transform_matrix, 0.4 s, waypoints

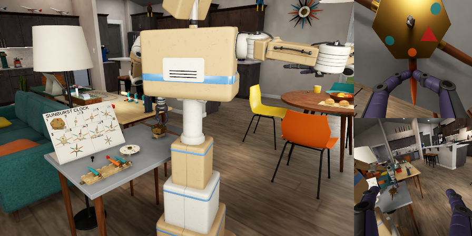R 234 -453 494, 54 83 -14, 79 -55 -27, 126, tips 0 -74 146, 0 74 147. L 381 371 71, 2 0 -100, -17 98 0, 0, tips 0 7 142, 0 -10 144. Base. Camera -1069 -385 637, 87 38 -31, 40 -92 -2
right matrix: 0.300 0.787 0.539 0.234 -0.036 -0.555 0.831 -0.453 0.953 -0.269 -0.138 0.494; gripper: 0.126; thumb: 0.000 -0.074 0.146; index: 0.000 0.074 0.147
left matrix: -0.985 -0.174 0.016 0.381 -0.174 0.985 0.003 0.371 -0.016 0.000 -1.000 0.071; gripper: 0.000; thumb: 0.000 0.007 0.142; index: 0.000 -0.010 0.144
base: 0.000 0.000 0.000

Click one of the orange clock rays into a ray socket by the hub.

right matrix: 0.300 0.787 0.539 0.233 -0.035 -0.555 0.831 -0.453 0.953 -0.268 -0.139 0.494
left matrix: -0.985 -0.173 0.001 0.386 -0.173 0.985 0.001 0.372 -0.001 0.001 -1.000 0.066; thumb: 0.000 -0.022 0.122; index: 0.000 0.035 0.107
